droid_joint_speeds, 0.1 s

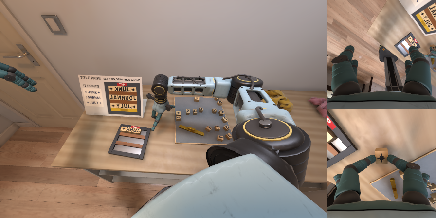R joints 58 62 -71 110 73 -86 120, 436 -266 68, 0 0 -100, 29 -96 0, 21, tips 19 -18 131, 19 19 132, -19 94 114, -19 -94 114. L joints 128 18 -122 56 -51 97 -60, 564 169 381, 0 0 -100, 0 -100 0, 112, tips 19 66 131, 19 -66 131, -19 -66 131, -19 66 131. Torso joints 705. Base. Head -36 50. Camera 116 -46 601, 52 -38 -77, -59 -81 0

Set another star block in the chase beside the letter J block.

[0.06, -0.53, -0.12, 0.04, -0.17, -0.17, -0.40, 0.94, 0.000, 0.000, 0.000, 0.000, 0.000, 0.000, 0.000, 0.000, 0.000, 0.000, 0.000, 0.000, 0.00, 0.00, 0.00, -0.01, 0.00, 0.00, 0.00, 0.00, 0.000, 0.000, 0.000, 0.000, 0.000, 0.000, 0.000, 0.000, 0.000, 0.000, 0.000, 0.000, 0.000, 0.000, 0.000, 0.00, 0.00, 0.00]
